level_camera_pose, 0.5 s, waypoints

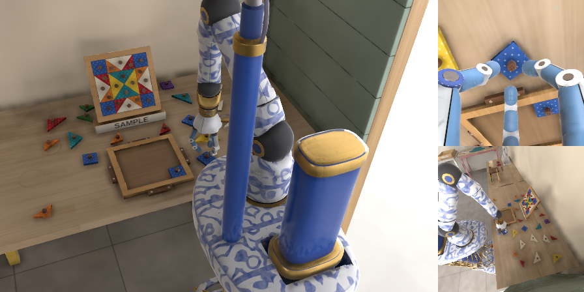R 3 1056 1168, 0 100 -2, -44 -2 -90, 32, tips 0 -24 147, 21 12 147, -21 12 146. Base. Camera 1107, 3 67 74, 100 -4 0
R501764542500600498456498410032t500500500i500500500m500500500 B500500500

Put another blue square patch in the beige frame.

R501768542500600498456499410026t500504500i496498500m503499500
